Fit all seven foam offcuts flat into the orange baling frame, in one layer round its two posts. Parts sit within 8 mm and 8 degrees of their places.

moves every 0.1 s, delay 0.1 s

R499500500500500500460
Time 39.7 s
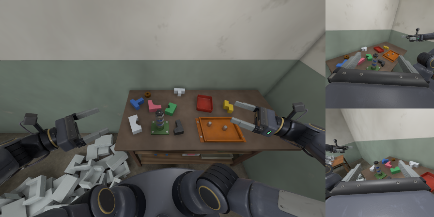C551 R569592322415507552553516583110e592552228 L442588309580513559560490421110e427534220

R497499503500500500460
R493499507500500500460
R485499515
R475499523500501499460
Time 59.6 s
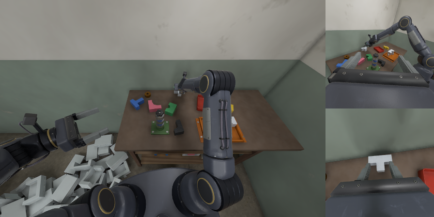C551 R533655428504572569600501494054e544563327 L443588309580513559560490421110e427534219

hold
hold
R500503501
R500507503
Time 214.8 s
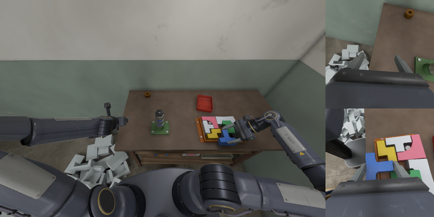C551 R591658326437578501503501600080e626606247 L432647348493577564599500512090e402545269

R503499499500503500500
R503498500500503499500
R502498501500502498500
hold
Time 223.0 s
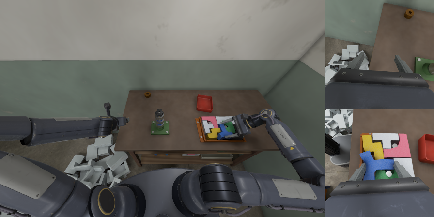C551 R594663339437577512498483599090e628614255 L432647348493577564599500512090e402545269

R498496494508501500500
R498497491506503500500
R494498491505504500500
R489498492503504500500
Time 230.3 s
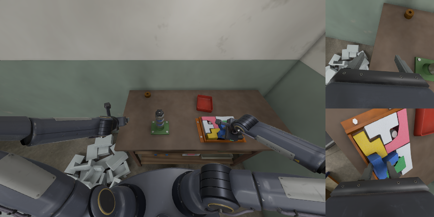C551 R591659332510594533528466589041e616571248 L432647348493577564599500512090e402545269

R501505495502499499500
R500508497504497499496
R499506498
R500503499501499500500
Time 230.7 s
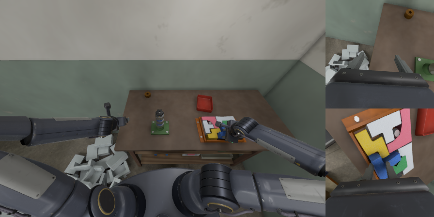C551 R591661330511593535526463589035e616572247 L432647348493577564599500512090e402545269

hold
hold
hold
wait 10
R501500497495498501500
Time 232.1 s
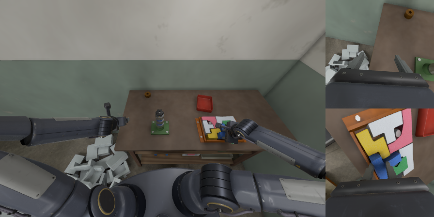C551 R591661330510593536525463589035e616573246 L432647348493577564599500512090e402545269

R502500495491496502500
R500501496490497503500
R498501496492499502500
R498501497495500501500
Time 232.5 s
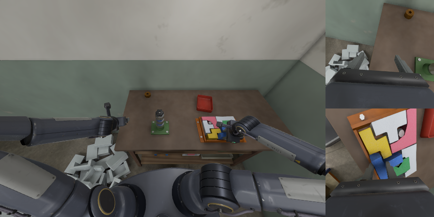C551 R591661329507596528523472593035e616572248 L432647348493577564599500512090e402545269

hold
hold
hold
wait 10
R501499496497498501507
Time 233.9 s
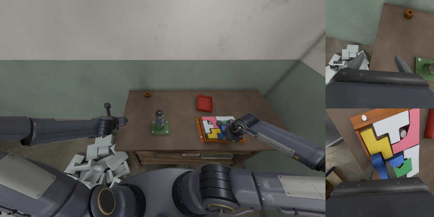C551 R591661329506597524523475594035e616572250 L432647348493577564599500512090e402545269

R502498494495496501500
R503497493494495501500
R503496493495494501500
R503496492495493501500
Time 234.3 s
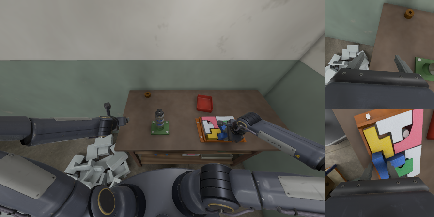C551 R592661327504598519519480596042e616572249 L432647348493577564599500512090e402545269

R502497491495493501500
R501498493
R500499496498498500500
R500500497
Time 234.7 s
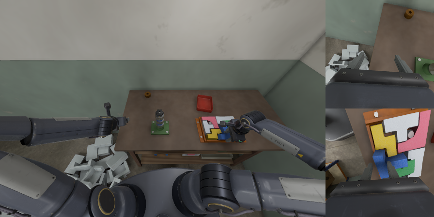C551 R592659325501599514511485598042e616572248 L432647348493577564599500512090e402545269

hold
hold
R500500501497499500500
R499500505495499500500
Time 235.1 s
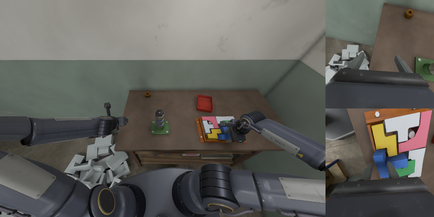C551 R592659325501599514510486599042e616572248 L432647348493577564599500512090e402545269

R499500507495498500500
R499498506495498500506
R499495503495497500500
R499493499495497500508
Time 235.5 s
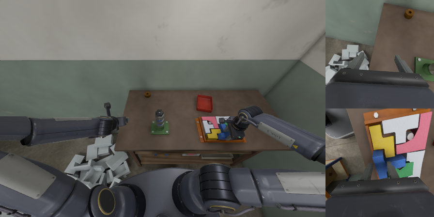C551 R592658328501600506507494600042e617572254 L432647348493577564599500512090e402545269

R500491498495498500500
R500488498495498500510
R498487499497497500500
R496488499499496500500
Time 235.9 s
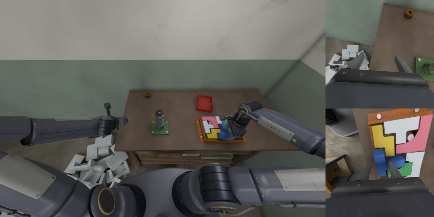C551 R592655327501600500503500600052e616571257 L432647347493577564599500512090e402545269

R497492499500497500500
R499497499
hold
hold
hold
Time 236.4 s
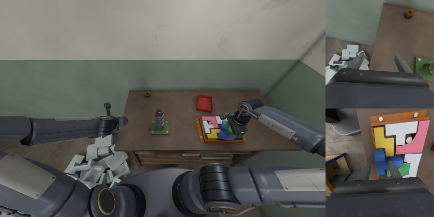C551 R591652327501600499500501600052e616570257 L432647348493577564599500512090e402545269

R500499502500502507540
R502499506499505513540
R504499508499506516540
R503499508499506517540
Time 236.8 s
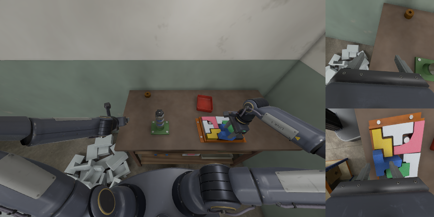C551 R592652329489599498504502600063e618573257 L432647348493577564599500512090e402545269

R502498507499506517538
R502498507499506516500
R503499507499506515500
R503499507499506516500
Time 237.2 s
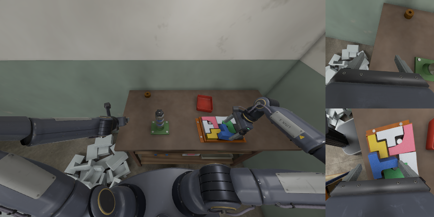C551 R593652333465594499512506599108e622583256 L432647348493577564599500512090e402545269

R502499507499506517500
R502500507499506515500
R499506503500504509500
R496513499
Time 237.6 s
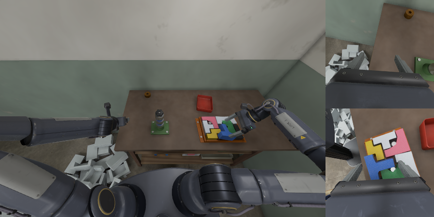C551 R594652336445584501519511598108e625592257 L432647347493577564599500512090e402545269

R495516497
R496514498
R496510498
R497506498
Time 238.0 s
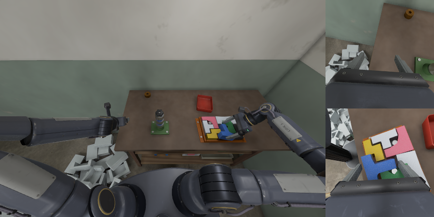C551 R593658335444583502519511598108e626597257 L432647347493577564599500512090e402545269

R498503498
hold
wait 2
R500498499499500500474
R501497499
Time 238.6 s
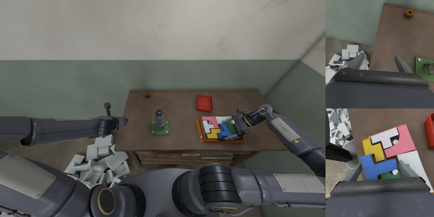C551 R592660335444583502519510598108e626598257 L432647348493577564599500512090e402545269

hold
hold
hold
R499499499500500500497
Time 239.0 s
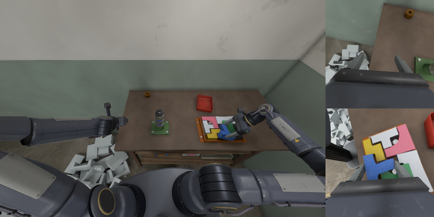C551 R593659335444583501519511598083e626597257 L432647348493577564599500512090e402545269

hold
hold
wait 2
R500497498502498498500
R501496497503497496500
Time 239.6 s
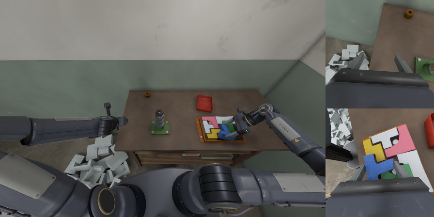C551 R592659335444583501519512598081e626597257 L432647348493577564599500512090e402545269

R501497496504496493500
R501499496504496491500
R499501497505497489500
R498503497505499488500
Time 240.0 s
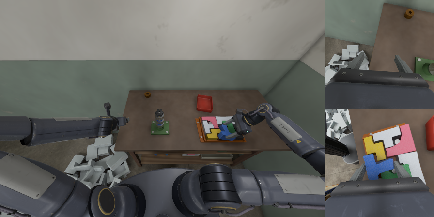C551 R593659334453588503514504599081e625594256 L432647348493577564599500512090e402545269

R497504498504500489500
R497503498504501490500
R498502499
R499500499501500498500
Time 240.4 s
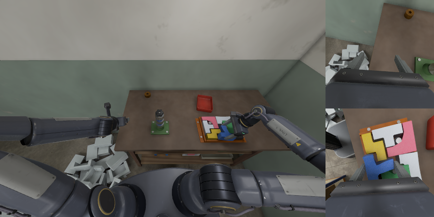C551 R592660334467594508514496599081e624588254 L432647348493577564599500512090e402545269

hold
hold
R501497498499500507500
R503494497498499514500
R503495495498498511500
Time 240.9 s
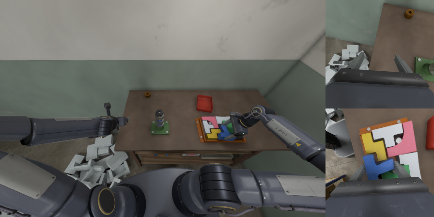C551 R592660334465593508514497599081e624589253 L432647348493577564599500512090e402545269

R501497492499497502500
R499499491501498495500
R497500493503499491500
R496503495503499488500
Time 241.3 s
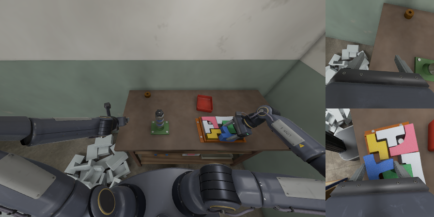C551 R593659331458591506511499599081e624591251 L432647347493577564599500512090e402545269

R496505497502499487500
R497504498501500491500
hold
R500499499
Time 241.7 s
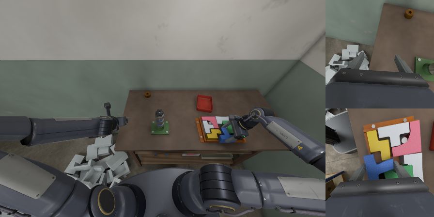C551 R592661330473596508510494599081e622585251 L432647348493577564599500512090e402545269

hold
hold
hold
R500499501499501500500
R500498504499503500500
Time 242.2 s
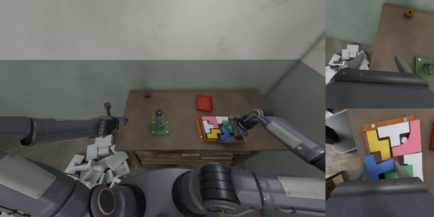C551 R592661330473596508510494599081e622584251 L432647348493577564599500512090e402545269

R500498507
R499498509
R499499510501501500500
R500499509
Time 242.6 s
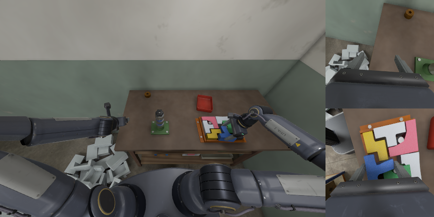C551 R592660333473596508513495599081e622584254 L432647348493577564599500512090e402545269

R500499507502500500500
R500499505502500500500
R500499502502500500500
hold
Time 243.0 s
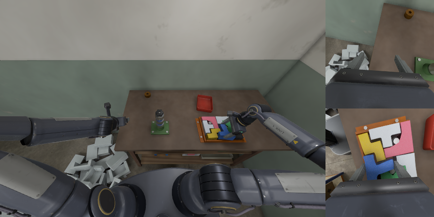C551 R592660336473596510514494599081e623585256 L432647348493577564599500512090e402545269

hold
R499499501503499500500
R498500502505499500500
R498503501505499500500
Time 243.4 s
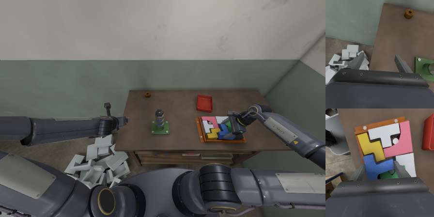C551 R592660337473596511513492599081e623585255 L432647348493577564599500512090e402545269

R499505500
R499507499502500501500
R499508499501501501500
hold
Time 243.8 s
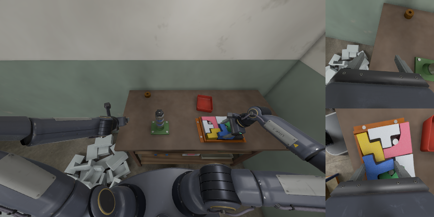C551 R591662337472595515512488599082e623587254 L432647348493577564599500512090e402545269

hold
hold
R499503499499501501500
R499506498498501501500
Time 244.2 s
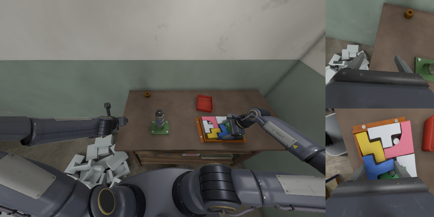C551 R591663337472595515513488598082e624588254 L432647348493577564599500512090e402545269

R499507498496502501500
R499506499495502500500
R499505499495502501500
R498504499496501501500
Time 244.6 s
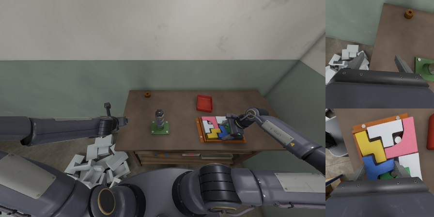C551 R591666336471595510515494599082e624589256 L432647348493577564599500512090e402545269

R499503499
hold
hold
hold
R500500498499498499500
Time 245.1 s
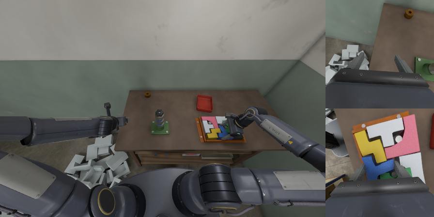C551 R591666336470595508515497599082e624589258 L432647348493577564599500512090e402545269

R501500497499496497500
R501501497499496496500
R499501497500499496500
R498501498500504498500
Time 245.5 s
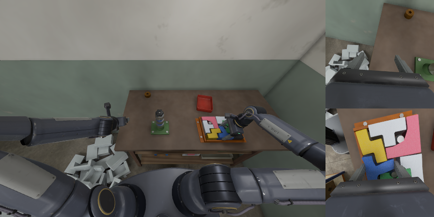C551 R592666336473596505511497599082e624588259 L432647348493577564599500512090e402545269

R497500498500507501500
R498500499500504502500
R499500499500500502500
hold
